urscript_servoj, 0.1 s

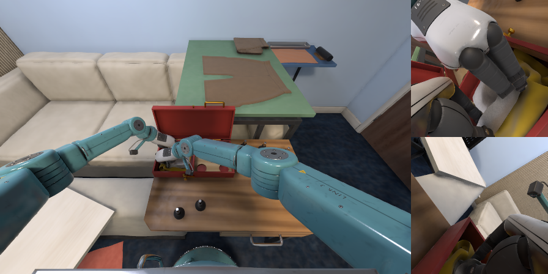R joints 65 -12 -94 40 93 -25 -57, 506 176 747, 26 13 -96, 1 99 13, 0, tips 14 38 124, 17 53 125, 6 45 63. L joints 62 29 -74 57 97 -46 -88, 585 176 747, 31 6 -95, 1 100 7, 0, tips 15 -37 125, 18 -53 126, 7 -45 63. Torso joints 300. Base. Head 0 50. Camera 148 0 1351, 64 0 -77, 0 -100 0
servoj([1.1258, -0.2026, -1.6340, 0.6936, 1.6275, -0.4331, -0.9986]) # right
rq_move(255) # right
set_thumb([0.014, 0.038, 0.124]) # right
set_index([0.017, 0.053, 0.125]) # right
set_middle([0.006, 0.045, 0.063]) # right
servoj([1.0813, 0.5088, -1.2879, 0.9873, 1.6969, -0.8040, -1.5291]) # left
rq_move(255) # left
set_thumb([0.015, -0.037, 0.125]) # left
set_index([0.018, -0.053, 0.126]) # left
set_middle([0.007, -0.045, 0.063]) # left
set_torso([0.300])
set_base([0.000, 0.000, 0.0000])
set_head([-0.0009, 0.8711])

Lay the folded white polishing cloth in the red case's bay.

rq_move(231) # right
set_thumb([0.015, 0.028, 0.125]) # right
set_index([0.015, 0.066, 0.125]) # right
set_middle([0.006, 0.044, 0.070]) # right
rq_move(242) # left
set_thumb([0.015, -0.029, 0.124]) # left
set_index([0.015, -0.064, 0.126]) # left
set_middle([0.007, -0.044, 0.072]) # left
